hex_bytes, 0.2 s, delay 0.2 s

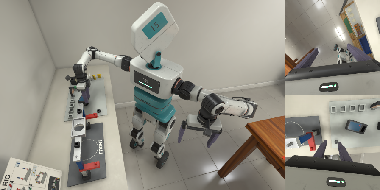R -376 785 815, 0 100 0, -4 0 100, 48. L 274 640 388, 0 100 0, -99 0 15, 128. Base. Camera 989, 3 67 74, 100 -4 0

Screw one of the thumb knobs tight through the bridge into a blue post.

7FD8039137F67FA7F7A04800800800800800800000800800800
